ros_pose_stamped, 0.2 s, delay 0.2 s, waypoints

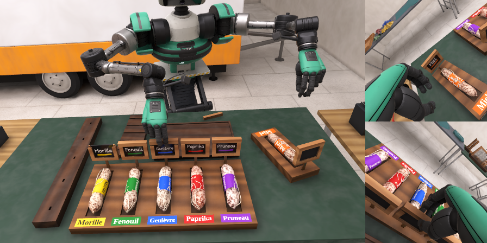R 641 -234 967, 2 0 -100, 97 -22 2, 9, tips 15 34 124, 24 58 125, 6 58 125, -10 43 56, -22 42 50. L 630 269 1048, 1 0 -100, -96 27 -1, 23, tips 15 -28 124, 24 -66 125, 6 -66 125, -10 -40 66, -22 -39 60. Base. Camera 1283 -312 1485, -80 18 -57, 26 96 -5
right_pose: {position: {x: 0.6410, y: -0.2340, z: 0.9670}, orientation: {x: 0.782, y: 0.623, z: 0.005, w: 0.007}}
right_gripper: {position: 0.0085}
right_thumb: {thumb_x: 0.0153, thumb_y: 0.0344, thumb_z: 0.1243}
right_index: {index_x: 0.0236, index_y: 0.0582, index_z: 0.1253}
right_middle: {middle_x: 0.0061, middle_y: 0.0577, middle_z: 0.1253}
right_ring: {ring_x: -0.0100, ring_y: 0.0434, ring_z: 0.0556}
right_little: {little_x: -0.0220, little_y: 0.0419, little_z: 0.0504}
left_pose: {position: {x: 0.6304, y: 0.2685, z: 1.0484}, orientation: {x: -0.606, y: 0.796, z: -0.003, w: 0.001}}
left_gripper: {position: 0.0234}
left_thumb: {thumb_x: 0.0147, thumb_y: -0.0278, thumb_z: 0.1240}
left_index: {index_x: 0.0237, index_y: -0.0662, index_z: 0.1252}
left_middle: {middle_x: 0.0061, middle_y: -0.0660, middle_z: 0.1252}
left_ring: {ring_x: -0.0098, ring_y: -0.0404, ring_z: 0.0661}
left_little: {little_x: -0.0216, little_y: -0.0392, little_z: 0.0596}
base: {forward: 0.0000, left: 0.0000, turn_left: 0.000}

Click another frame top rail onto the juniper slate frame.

right_pose: {position: {x: 0.6410, y: -0.2341, z: 0.9631}, orientation: {x: 0.782, y: 0.623, z: 0.004, w: 0.006}}
right_gripper: {position: 0.0000}
right_thumb: {thumb_x: 0.0181, thumb_y: 0.0578, thumb_z: 0.1156}
right_index: {index_x: 0.0217, index_y: 0.0479, index_z: 0.1214}
right_middle: {middle_x: 0.0055, middle_y: 0.0467, middle_z: 0.1202}
right_ring: {ring_x: -0.0102, ring_y: 0.0437, ring_z: 0.0554}
right_little: {little_x: -0.0212, little_y: 0.0409, little_z: 0.0512}
left_pose: {position: {x: 0.6304, y: 0.2685, z: 1.0485}, orientation: {x: -0.606, y: 0.796, z: -0.003, w: 0.001}}
left_gripper: {position: 0.0233}
left_thumb: {thumb_x: 0.0152, thumb_y: -0.0280, thumb_z: 0.1240}
left_index: {index_x: 0.0236, index_y: -0.0663, index_z: 0.1252}
left_middle: {middle_x: 0.0054, middle_y: -0.0653, middle_z: 0.1251}
left_ring: {ring_x: -0.0098, ring_y: -0.0404, ring_z: 0.0662}
left_little: {little_x: -0.0214, little_y: -0.0392, little_z: 0.0596}
base: {forward: 0.0001, left: -0.0004, turn_left: 0.001}
